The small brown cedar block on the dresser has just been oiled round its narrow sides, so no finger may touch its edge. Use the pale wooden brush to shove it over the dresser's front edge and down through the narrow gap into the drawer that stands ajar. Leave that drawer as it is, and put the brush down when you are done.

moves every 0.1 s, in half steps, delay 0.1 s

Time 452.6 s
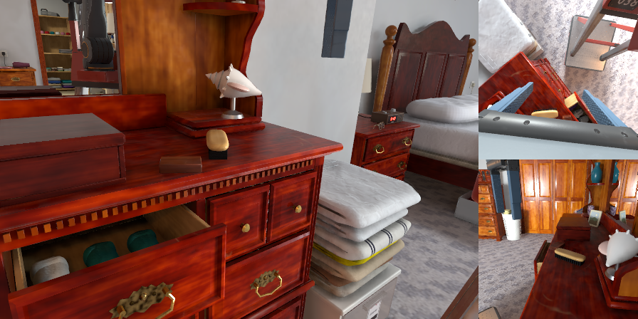C519 R545501412500600500487500401128e591399322

hold
R496502501500502500500
R490506503500506500497
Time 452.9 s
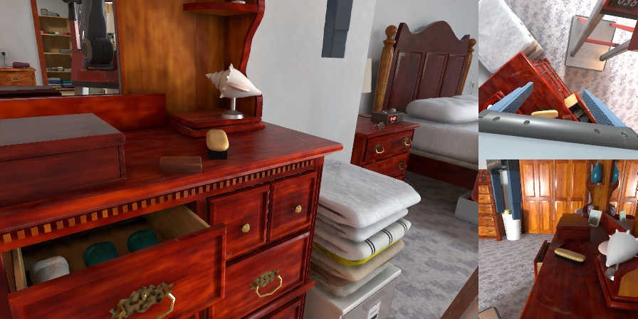C519 R544501412500600500486500401128e591399323

R479512507502514501500
R466520511503524503494
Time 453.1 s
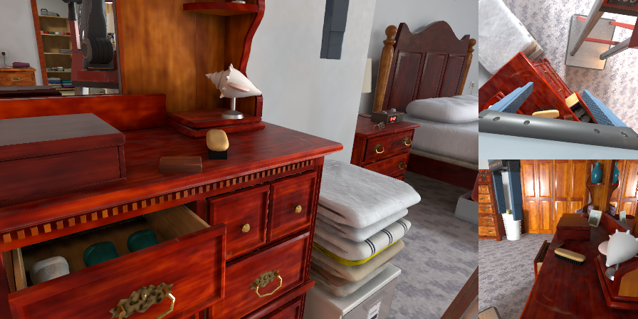C519 R542503413500600501481501402128e590399324

R456526514503530503500
R451528517503534503496
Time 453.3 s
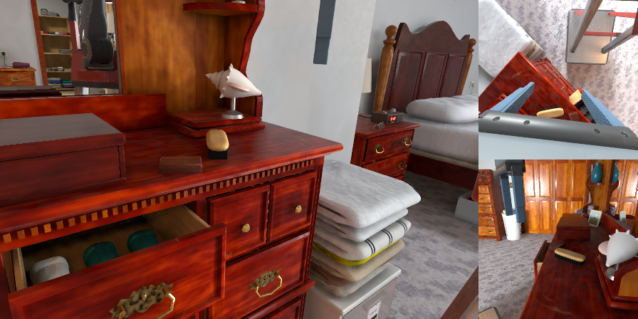C519 R537506414499600502470502405122e588400327

R447530518503536503500
R449530518503536503497
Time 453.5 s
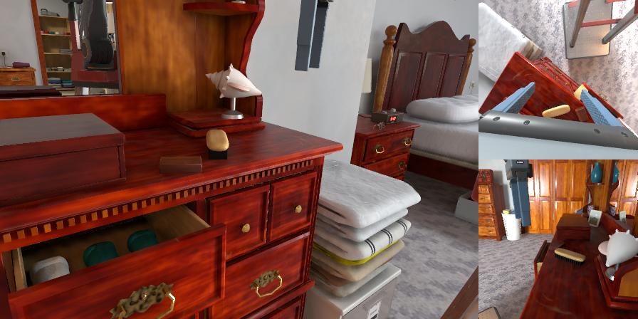C519 R532509416498600503457502410119e586400331

R449530518503534503500
R449530518503534503500
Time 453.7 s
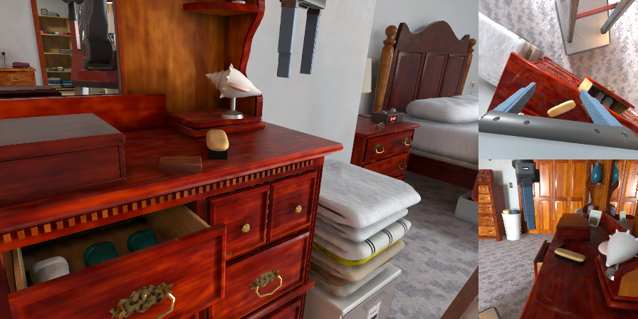C519 R526512418498600505445503417116e582401335

R448530516503536503500
R449530518505536505495
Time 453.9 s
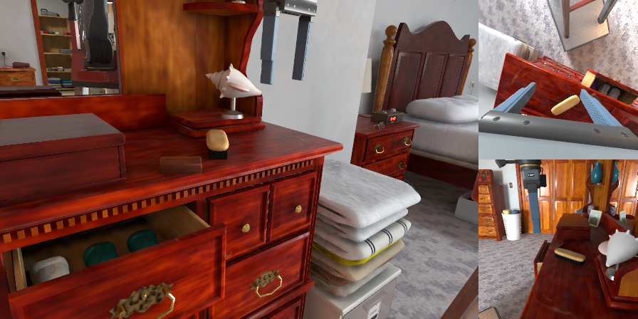C519 R520516420498600506434503425116e579402338

R449530518505534505500
R449528518503536503497
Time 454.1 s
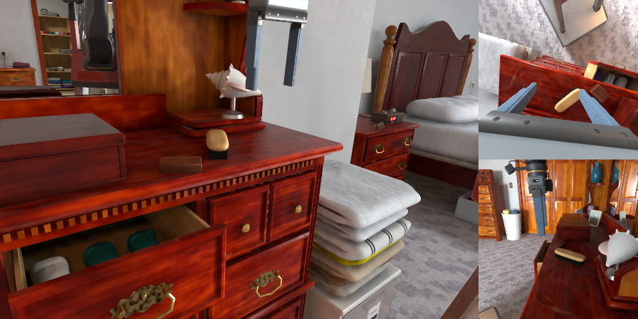C519 R514519422497600508424503435111e576403341

R449530518503536503500
R448530516503534503497
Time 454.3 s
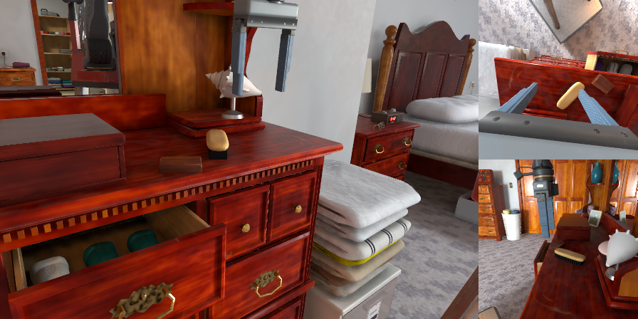C519 R508523424498600509416503446108e571405345

R449530518503534505500
R449530518503536505496
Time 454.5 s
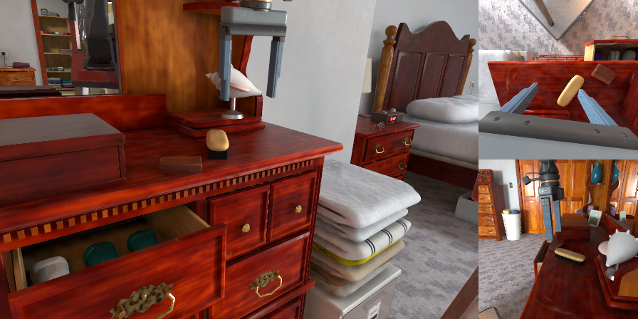C519 R502526426497599511409502458105e567407348

R451530517505536503500
R451532517505534503500
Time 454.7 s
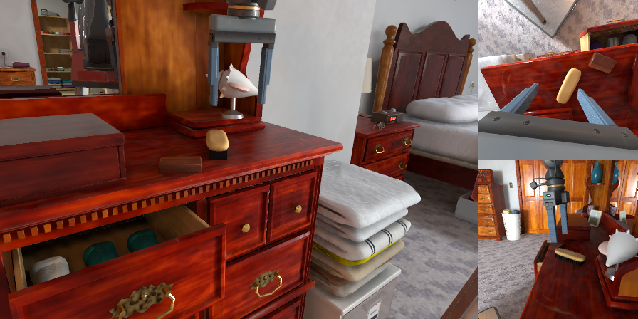C519 R497529428498599513404502472101e563409351

R456540514503530503500
R466552511503524503500
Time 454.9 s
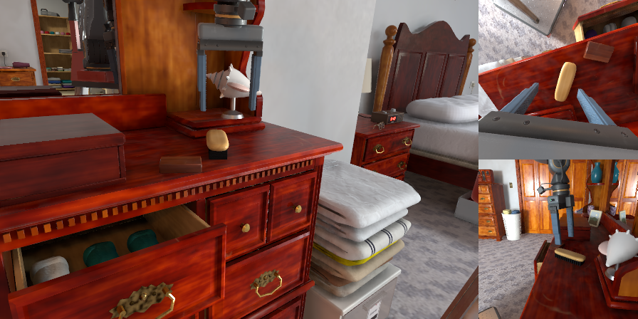C519 R492534429499599514401501483101e558412354

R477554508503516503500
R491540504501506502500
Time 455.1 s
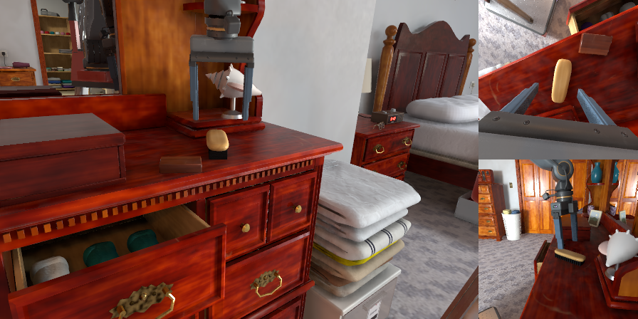C519 R489540430499599515400500490101e554414357

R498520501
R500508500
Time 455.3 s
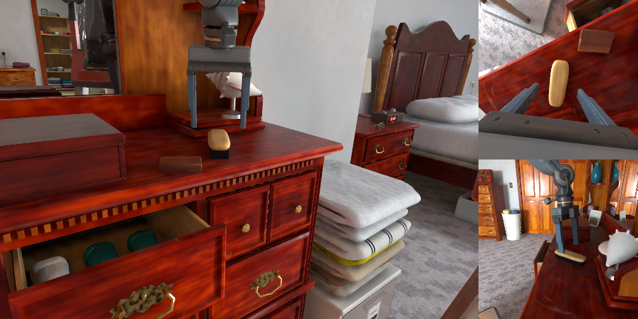C519 R489543430499599515400500491101e553415358

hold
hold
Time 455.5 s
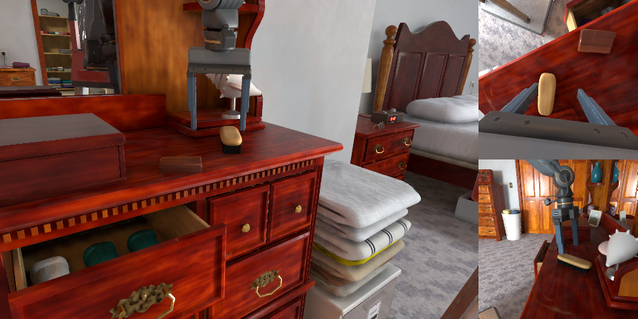C519 R489543430499599515400500490101e553415358

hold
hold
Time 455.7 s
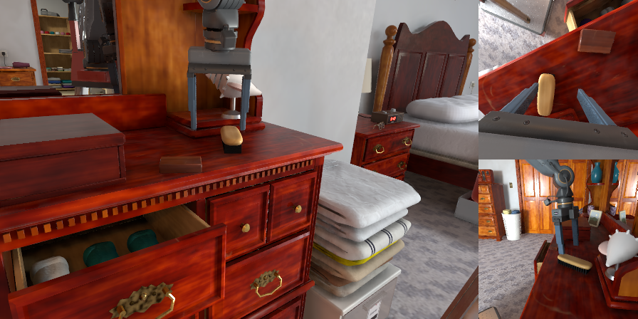C519 R489543430499599515400500490101e553415358

hold
R508500506
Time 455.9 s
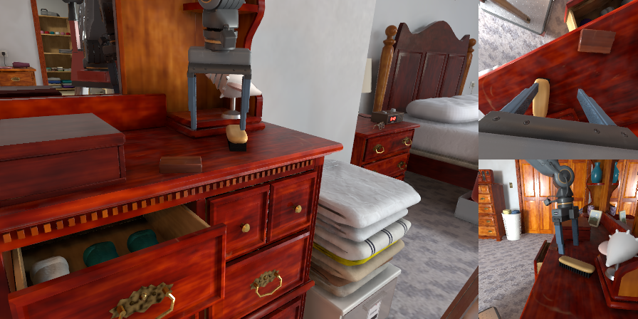C519 R489543430499599515400500490101e553415358

R517500516
R529504532
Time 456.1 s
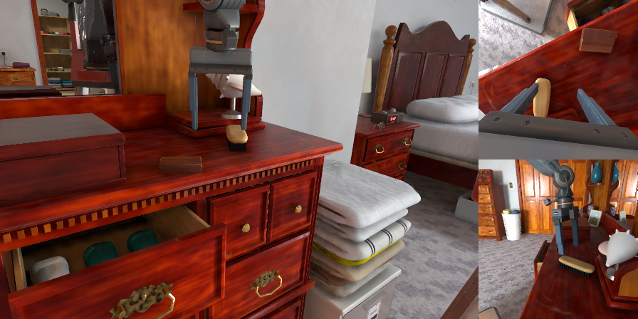C519 R490543432499599515400500490101e554415359

R535510540500498500500
R527528530
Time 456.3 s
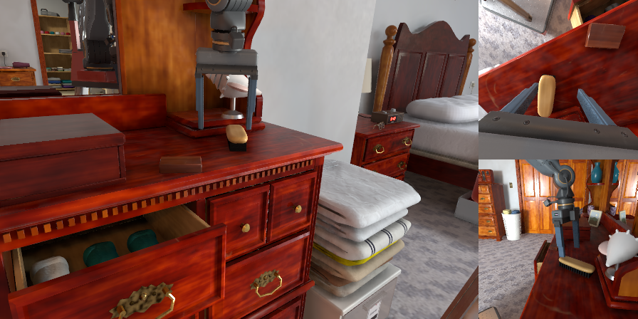C519 R494544437498599515401500490101e555416361

R511544512
R502540501
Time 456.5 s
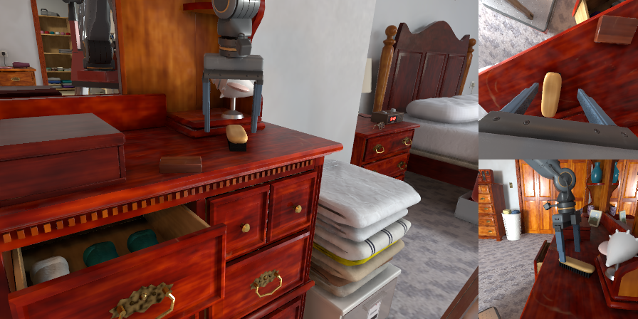C519 R496549438498599514401500489101e554418364

R500526500
R499512498
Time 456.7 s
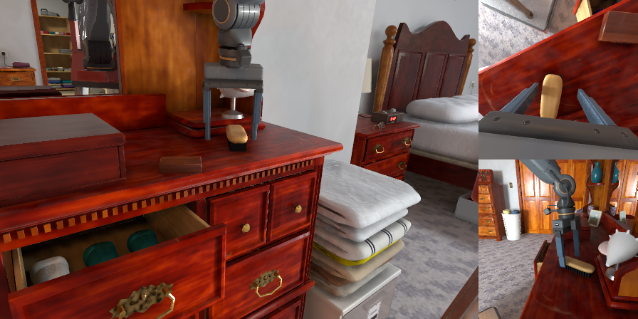C519 R496552438498599515401500489101e553419365

hold
R500500500
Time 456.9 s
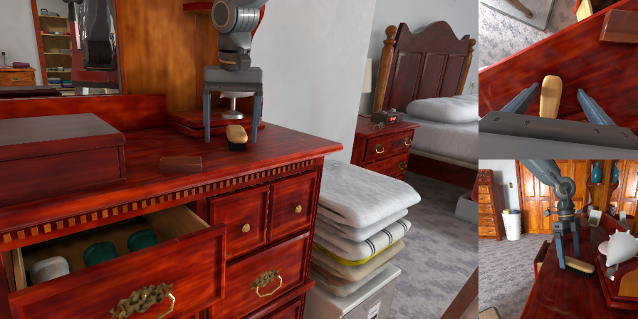C519 R496552438498599515401500489101e553419365

R500500500500500500460
R500500500500500500460
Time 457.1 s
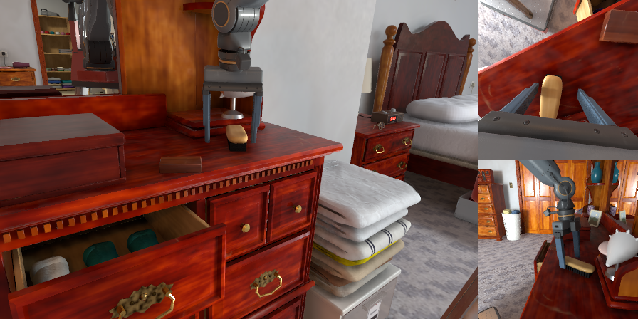C519 R496553438499599515401500489101e553419365

R500500500500500500460
hold
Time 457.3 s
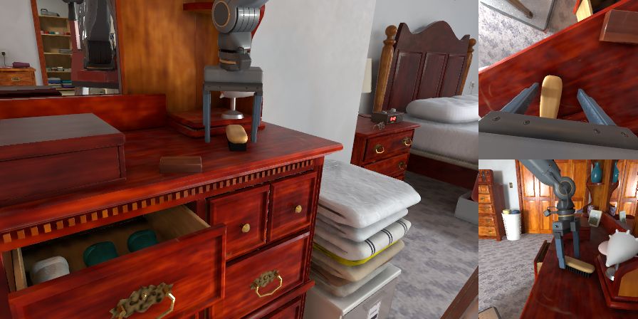C519 R496553438499599515401500489082e553419365

R500500500500500500460
R500500500500500500469
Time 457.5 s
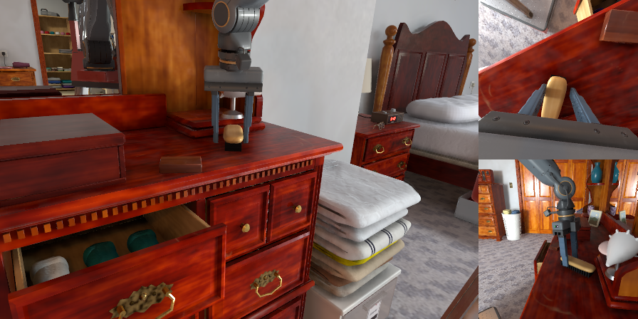C519 R496553438499599515401500489047e553419365

hold
hold
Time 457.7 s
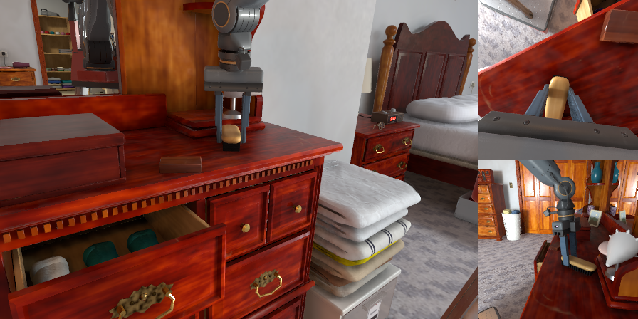C519 R496553438499599515400500490045e553419365

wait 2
R498486501
R496470499
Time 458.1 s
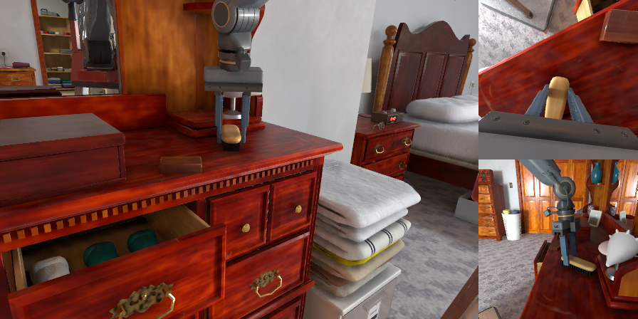C519 R496552438499599515401500490045e553419365

R486450487
R470442471500504500500
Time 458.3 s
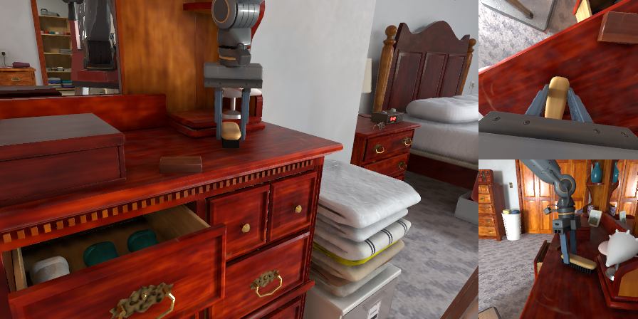C519 R495548438499599515401500489045e555417362

R446458450500508500500
R426486439500510500500
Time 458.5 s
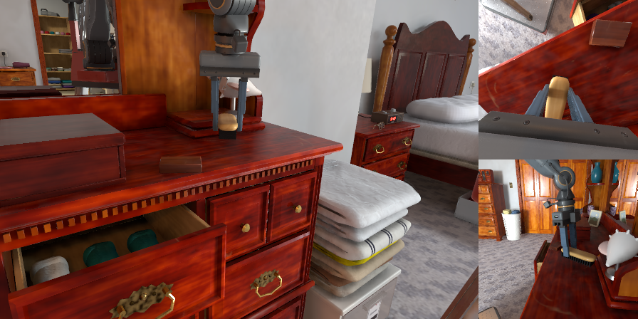C519 R491542433499599515400500492045e554415358

R419502443500508500500
R424508456500508500500
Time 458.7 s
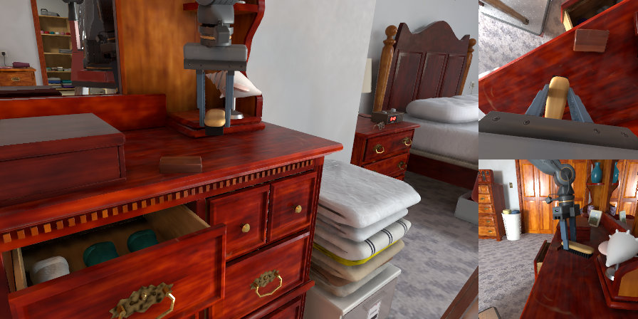C519 R482541426500599515400501495045e549417356

R450514474
R476520488501502502500
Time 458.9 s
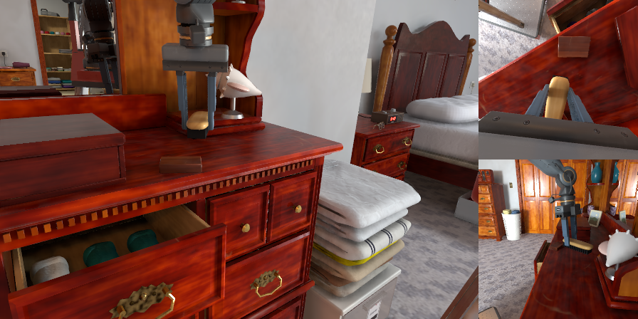C519 R475543422501599515400501498045e545418356

R493514496
hold
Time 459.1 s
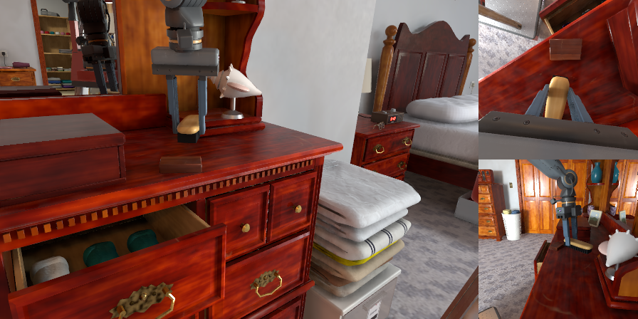C519 R473545421500599515400500499045e545419356

hold
hold
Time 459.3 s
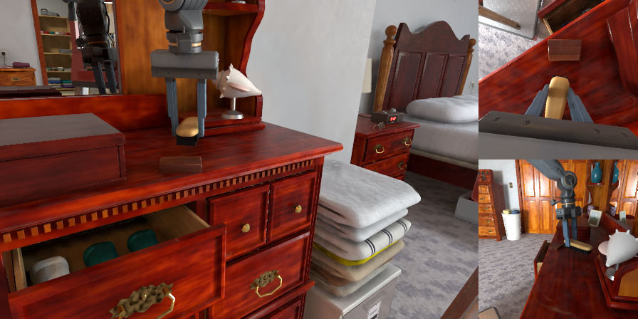C519 R473545421500599515400500499045e545419356

R498500492500496500500
R495500483500490500500
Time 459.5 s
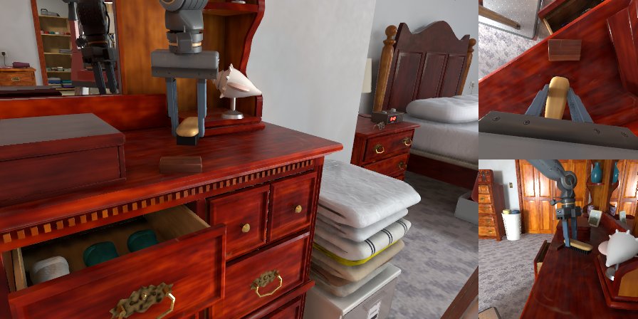C519 R473545420500599515400500497045e545419356

R492502471500484500500
R491510465500480500500
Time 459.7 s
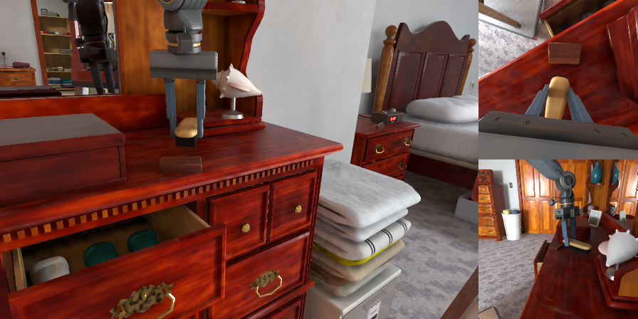C519 R472545417499599515400500491045e545418355

R495526472500486500500
R500534484500496500500
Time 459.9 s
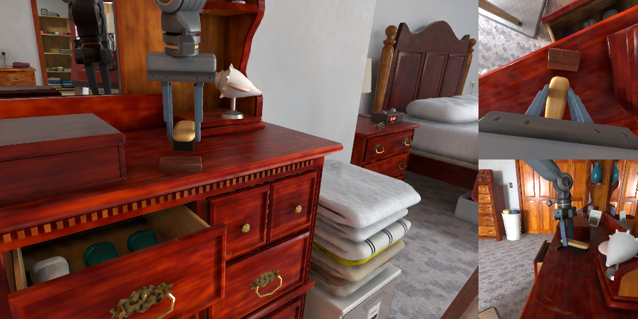C519 R471548414498599515401500485045e544418354

R505524480500506500500
R507506471500514500500
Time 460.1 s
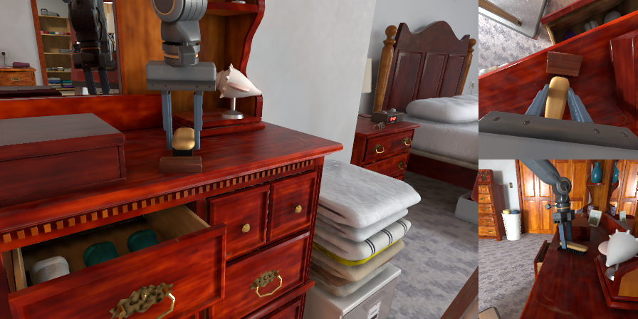C519 R472551412498599515401500487045e543418354

R510498460500522500500
R510500452500530500500
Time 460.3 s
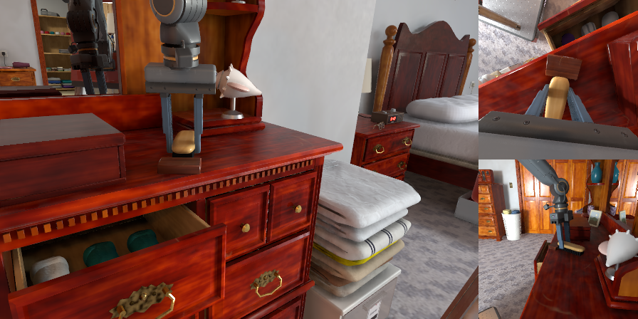C519 R473551408499599515400500495045e544417351

R510498450500532500500
R506496453500528500500
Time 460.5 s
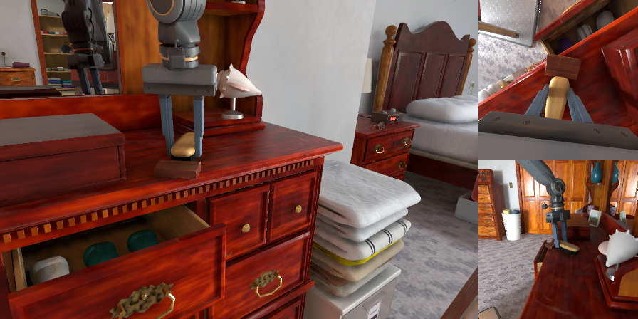C519 R474551402501599515400500508045e544416349

R504494460500520500500
R499494465498514501500
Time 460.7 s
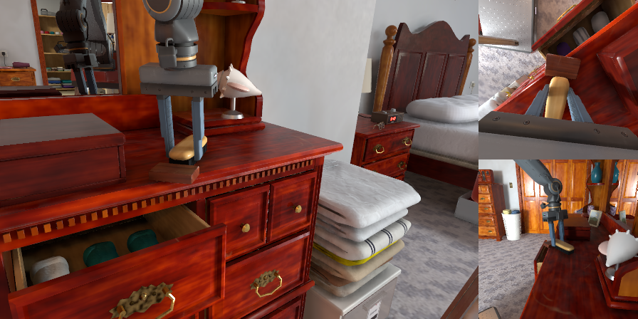C519 R474551397502599515401500516045e545415346

R498498469498508501500
R495498472
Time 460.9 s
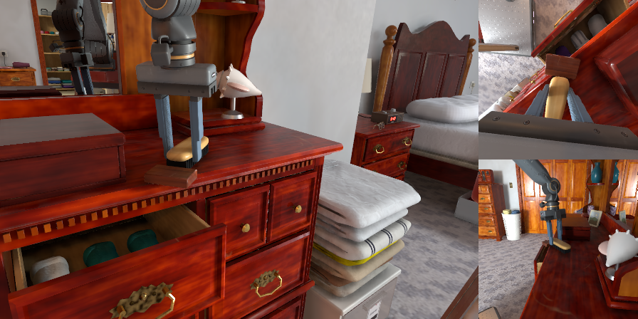C519 R474551394503599514402500520045e545414345

R494496477
R494494479
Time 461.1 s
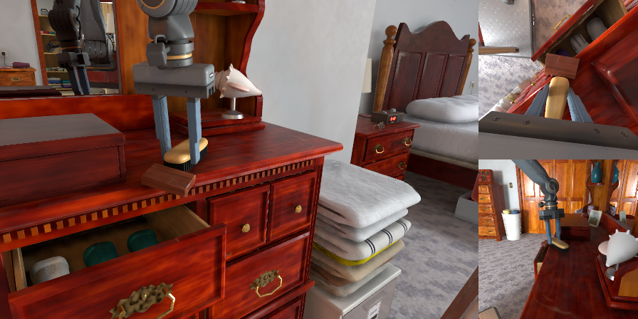C519 R474550391503599515402500520045e545414344

R497482482
R497470488
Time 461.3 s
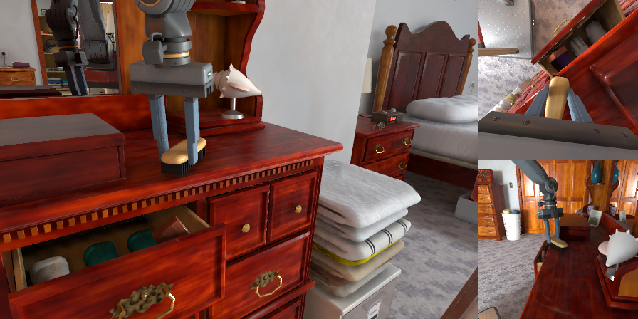C519 R473549389503599515402500520045e546413342

R498466494
R499470496
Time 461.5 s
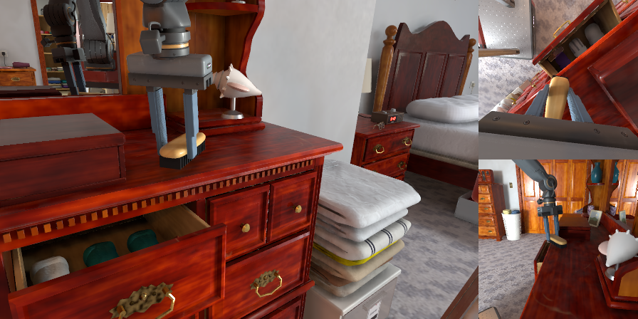C519 R473545388503599514402500520045e548412341

R499480498
hold
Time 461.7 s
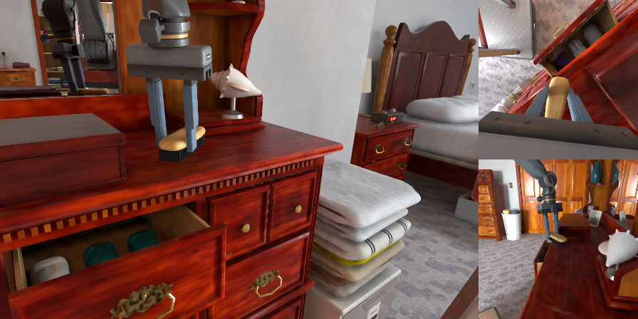C519 R473543388502599514402500520045e549411341

hold
hold
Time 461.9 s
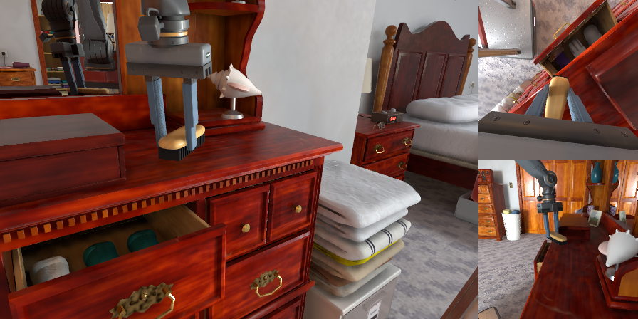C519 R473543388503599514402500520045e549411341

R494500508
R486500518
R476500535
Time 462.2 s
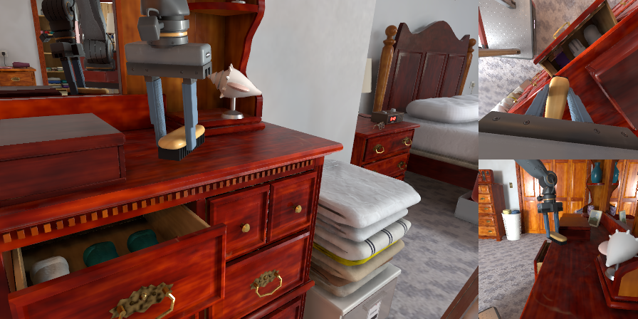C519 R472543389503599514402500520045e548412342

R466500550
R459514556502500499500
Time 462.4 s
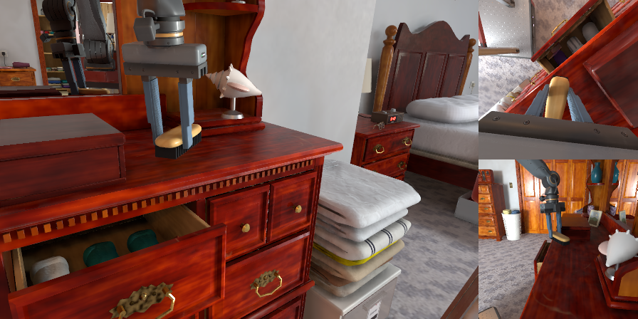C519 R469543394503599514402500520045e544415345

R460526552
R477534531
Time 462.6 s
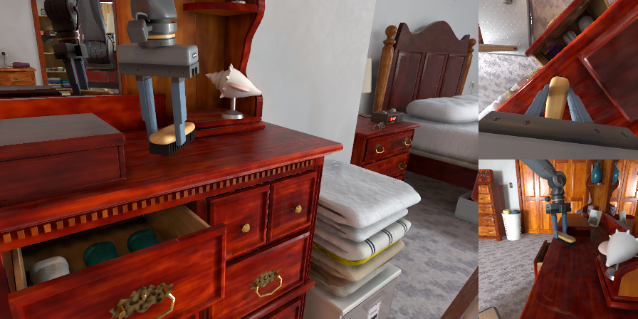C519 R464545400503599515402500520045e539419349

R494536510
R500530500
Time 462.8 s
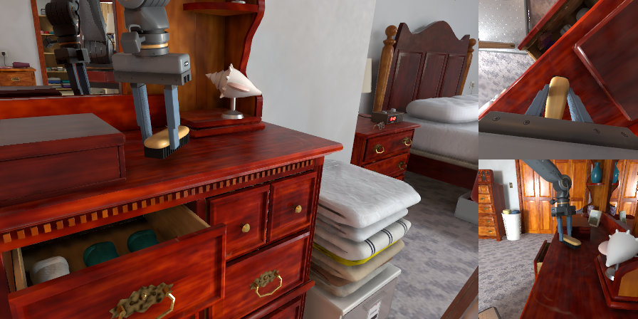C519 R462549402503599515402500520045e537421350

R500520500
hold
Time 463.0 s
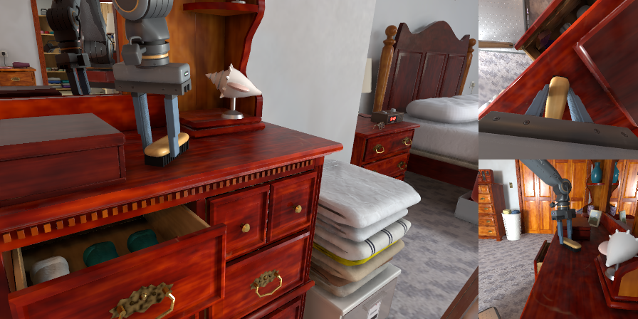C519 R462552402503599515402500520045e536422351

hold
hold
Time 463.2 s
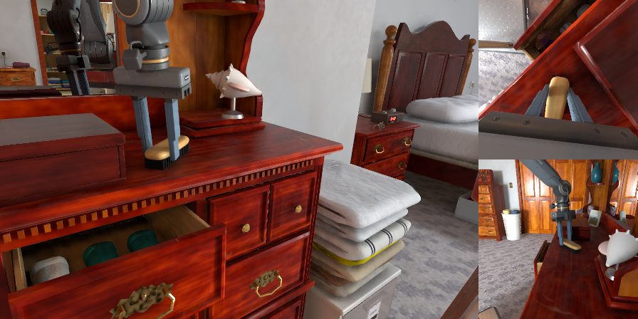C519 R462553402503599515402500520045e536422351

R500500500
R500500500500500500540
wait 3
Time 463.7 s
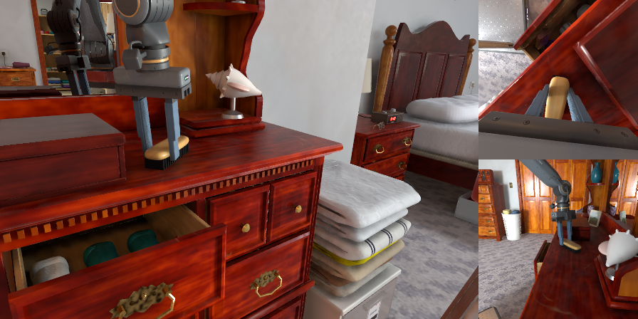C519 R462553402503599515402500520045e536422351

hold
hold
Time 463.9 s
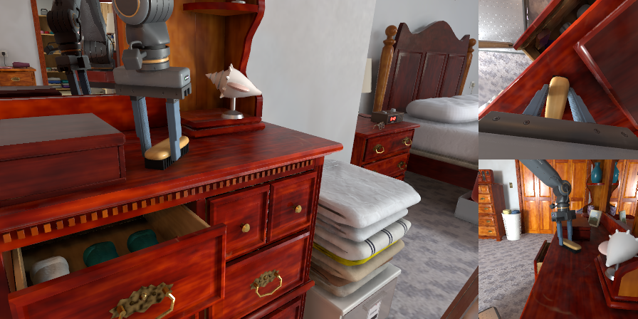C519 R462553402503599515402500520073e536422351

hold
hold
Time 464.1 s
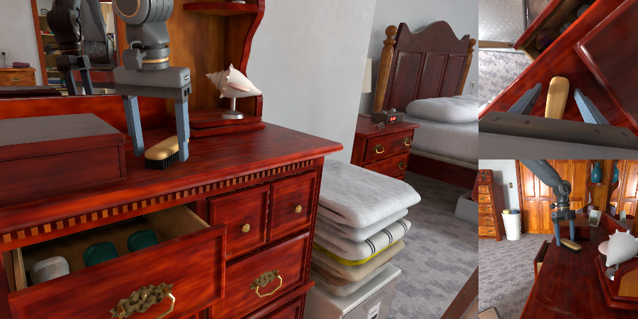C519 R462553402503599515402500520085e536422351

hold
R500492500
R500478500
R499458498
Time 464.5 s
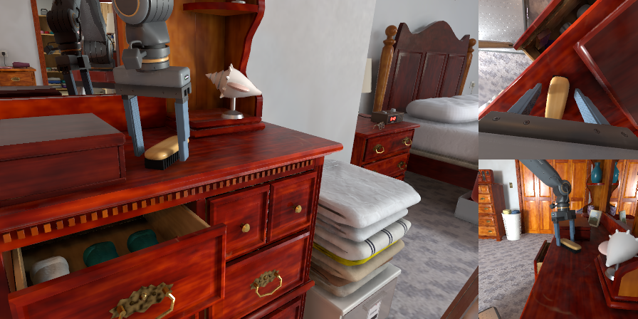C519 R462551402503599515402500520085e537421350

R503444495
R510428489
